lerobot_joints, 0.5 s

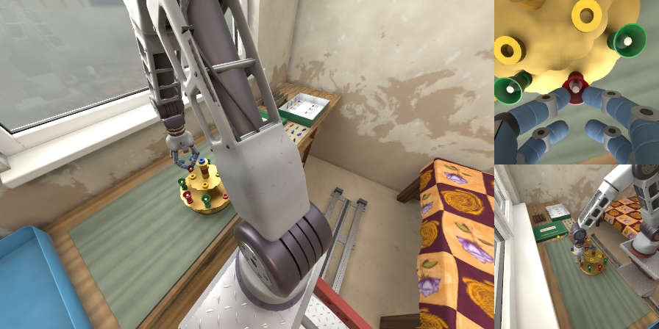R joints 14 29 116 0 35 -84, 749 -119 142, 0 0 -100, 35 94 0, 10, tips 18 -13 146, 18 13 147, -18 16 146, -18 -17 146. Torso joints 430. Base. Head -53 45. Camera 252 125 623, 43 -56 -71, -80 -60 0
{"j1.pos": 14.1, "j2.pos": 29.5, "j3.pos": 115.8, "j4.pos": -0.1, "j5.pos": 34.9, "j6.pos": -83.8, "grip.pos": 8, "thumb_x.pos": 18.5, "thumb_y.pos": -13.1, "thumb_z.pos": 146.4, "index_x.pos": 18.4, "index_y.pos": 13.3, "index_z.pos": 146.5, "middle_x.pos": -18.4, "middle_y.pos": 16.1, "middle_z.pos": 146.3, "ring_x.pos": -18.4, "ring_y.pos": -16.7, "ring_z.pos": 146.2, "t1.pos": 429.7, "forward.pos": 0.0, "left.pos": 0.0, "turn_left.pos": 0.0, "pan.pos": -52.9, "tilt.pos": 45.1}

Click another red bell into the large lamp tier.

{"j1.pos": 14.1, "j2.pos": 29.5, "j3.pos": 115.8, "j4.pos": -0.1, "j5.pos": 34.9, "j6.pos": -83.8, "grip.pos": 0, "thumb_x.pos": 18.4, "thumb_y.pos": -5.5, "thumb_z.pos": 146.4, "index_x.pos": 18.4, "index_y.pos": 5.5, "index_z.pos": 146.6, "middle_x.pos": -18.4, "middle_y.pos": 8.8, "middle_z.pos": 146.4, "ring_x.pos": -18.4, "ring_y.pos": -9.4, "ring_z.pos": 146.2, "t1.pos": 429.7, "forward.pos": 0.0, "left.pos": 0.2, "turn_left.pos": 0.0, "pan.pos": -52.9, "tilt.pos": 45.1}
